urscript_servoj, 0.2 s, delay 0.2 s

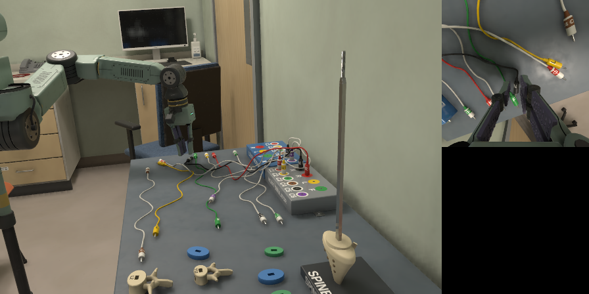R joints -82 109 94 106 75 77 96, 675 233 811, 8 1 -100, -87 48 -7, 19. Torso joints 567. Base. Camera 608 -1082 1221, 13 94 -30, 99 -16 -6
servoj([-1.4252, 1.8979, 1.6389, 1.8420, 1.3097, 1.3494, 1.6823])
rq_move(215)
set_torso([0.567])
set_base([0.000, 0.000, 0.0000])

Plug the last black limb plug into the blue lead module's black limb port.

servoj([-1.4043, 1.8977, 1.6471, 1.8546, 1.3566, 1.3697, 1.6806])
set_base([0.000, 0.000, 0.0002])
